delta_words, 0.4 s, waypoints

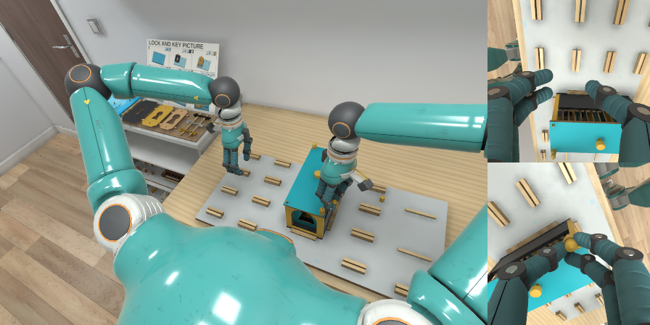R 127 590 422, -7 100 -4, -82 -8 -57, 0, tips 0 -9 145, 12 13 147, -12 2 144. L -98 574 567, 0 100 0, 47 0 88, 36, tips 0 28 145, 12 -26 146, -12 -26 147. Base. Camera 798, -11 71 70, 99 16 0

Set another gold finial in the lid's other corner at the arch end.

R left 87 up 18 away 42 ccw 21t500508497i500488495m500499500 L right 0 tipaway 0 open 1t500500500i500500500m500500500 B500500500
